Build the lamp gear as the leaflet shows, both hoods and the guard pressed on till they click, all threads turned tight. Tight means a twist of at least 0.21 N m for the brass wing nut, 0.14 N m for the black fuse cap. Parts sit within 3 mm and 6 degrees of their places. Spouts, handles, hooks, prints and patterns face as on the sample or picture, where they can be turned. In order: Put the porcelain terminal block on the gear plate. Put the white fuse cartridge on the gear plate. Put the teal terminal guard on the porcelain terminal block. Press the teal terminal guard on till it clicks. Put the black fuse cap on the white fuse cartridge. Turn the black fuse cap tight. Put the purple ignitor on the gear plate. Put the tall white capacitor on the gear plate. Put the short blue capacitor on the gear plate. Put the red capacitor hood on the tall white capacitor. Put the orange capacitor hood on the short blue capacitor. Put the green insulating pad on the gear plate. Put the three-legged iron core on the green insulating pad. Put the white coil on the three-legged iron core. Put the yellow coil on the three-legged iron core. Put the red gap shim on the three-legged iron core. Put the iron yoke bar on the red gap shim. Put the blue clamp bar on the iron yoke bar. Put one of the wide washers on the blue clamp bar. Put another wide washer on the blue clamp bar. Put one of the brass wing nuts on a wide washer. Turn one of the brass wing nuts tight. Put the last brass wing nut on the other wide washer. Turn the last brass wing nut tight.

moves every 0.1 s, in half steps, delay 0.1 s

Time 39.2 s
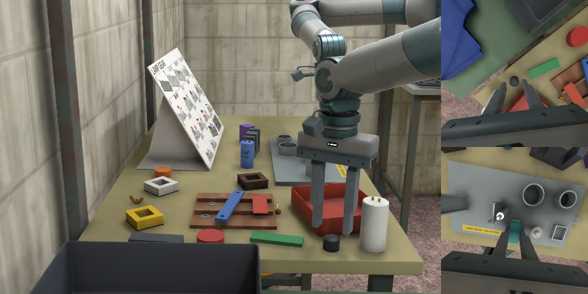C517 R572606590504600500503500600026e569521673 L549604466500600500416500554045e597506402

R504506502500500500500
R504504502500494500500
hold
R503504501501500497500
R502504499501506497500
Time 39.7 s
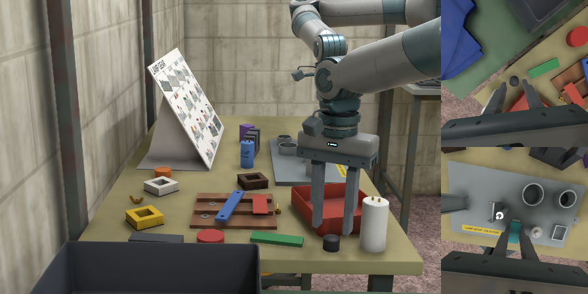C517 R572606590503600500502500600026e569521673 L549604466500600500416500554045e597506402

hold
R502506499499502498500
R500506500499496498500
R499504503499494498500
R499504503499498498500
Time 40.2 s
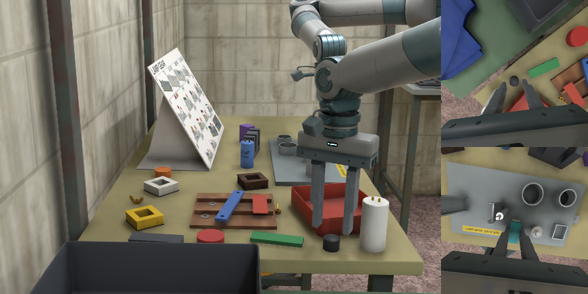C517 R572606589504600500504500600026e569521673 L549604466500600500416500554045e597506402

R500504500499504498500
R501506502500506500500
R499504503
R500504504500496500500
R501504506499494498500
